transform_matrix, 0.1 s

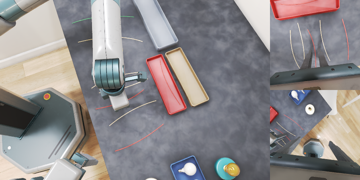R 600 50 223, 0 0 -100, 0 -100 0, 128. L 534 319 26, 0 0 -100, 77 -64 0, 24. Camera 703 190 743, -19 26 -95, 86 50 -4
right matrix: 1.000 0.001 -0.002 0.600 0.001 -1.000 -0.002 0.050 -0.002 0.002 -1.000 0.223; gripper: 0.128
left matrix: 0.637 0.771 0.003 0.534 0.771 -0.637 0.002 0.319 0.004 0.001 -1.000 0.026; gripper: 0.024

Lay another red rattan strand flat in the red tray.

right matrix: 1.000 0.001 -0.001 0.600 0.001 -1.000 -0.001 0.050 -0.001 0.001 -1.000 0.223
left matrix: 0.635 0.772 0.003 0.534 0.772 -0.635 0.001 0.319 0.003 0.001 -1.000 0.022
